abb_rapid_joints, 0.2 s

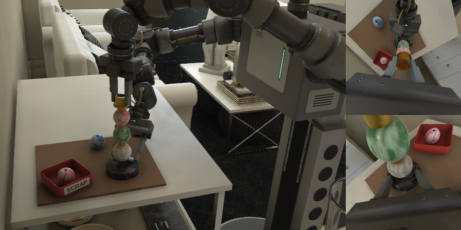R joints 75 28 -96 102 -27 -27 -88, 593 -7 850, 48 60 -64, 78 -62 0, 62. L joints 125 -13 -139 63 -50 55 -147, 608 11 1048, 0 0 -100, -66 75 0, 33. Torso joints 684. Base. Camera 852 989 1483, -34 -83 -43, -93 36 4
T_ROB_R: MoveAbsJ [74.9,27.8,-95.8,102.3,-27.3,-27.0,-88.5], vmax, fine, tool0;
T_ROB_R: g_MoveTo 62.4;
T_ROB_L: MoveAbsJ [125.4,-13.1,-138.6,63.3,-50.1,54.9,-147.2], vmax, fine, tool0;
T_ROB_L: g_MoveTo 33.0;
Set_torso [683.8];
Set_base [0.0,0.0,0.0];

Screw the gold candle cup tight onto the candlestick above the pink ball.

T_ROB_R: MoveAbsJ [74.8,27.6,-96.0,101.7,-27.5,-26.7,-88.6], vmax, fine, tool0;
T_ROB_L: MoveAbsJ [125.4,-13.4,-139.2,62.9,-49.4,55.4,-148.6], vmax, fine, tool0;
T_ROB_L: g_MoveTo 23.4;
Set_base [-0.1,0.0,0.0];
